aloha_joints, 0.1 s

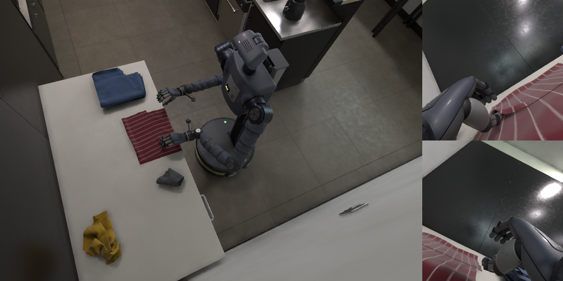R joints -23 7 3 112 -27 22 42, 478 -204 853, 90 26 -35, 37 0 93, 44, tips 15 17 124, 21 77 125, 4 76 125, -13 77 122, -28 79 109. L joints 33 28 -80 100 -58 -69 104, 559 52 815, 82 -7 -57, -57 0 -82, 29, tips 15 -26 124, 21 -68 125, 4 -71 125, -13 -70 121, -27 -72 109. Torso joints 660. Base. Camera 682 687 2252, -26 -34 -90, -91 39 11
[0.568, 0.494, -1.399, 1.745, -1.020, -1.213, 1.808, 0.30, 0.015, -0.026, 0.124, 0.021, -0.068, 0.125, 0.004, -0.071, 0.125, -0.013, -0.070, 0.121, -0.027, -0.072, 0.109, -0.406, 0.128, 0.049, 1.947, -0.470, 0.376, 0.733, 0.46, 0.015, 0.017, 0.124, 0.021, 0.077, 0.125, 0.004, 0.076, 0.125, -0.013, 0.077, 0.122, -0.028, 0.079, 0.109, 0.660, 0.000, 0.000, 0.000]

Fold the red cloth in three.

[0.593, 0.487, -1.407, 1.718, -1.004, -1.205, 1.822, 0.25, 0.015, -0.028, 0.124, 0.021, -0.066, 0.125, 0.004, -0.068, 0.125, -0.013, -0.068, 0.121, -0.027, -0.071, 0.109, -0.406, 0.128, 0.049, 1.948, -0.470, 0.375, 0.734, 0.47, 0.015, 0.018, 0.124, 0.021, 0.076, 0.125, 0.004, 0.076, 0.125, -0.013, 0.077, 0.122, -0.028, 0.079, 0.109, 0.659, 0.000, 0.000, 0.000]
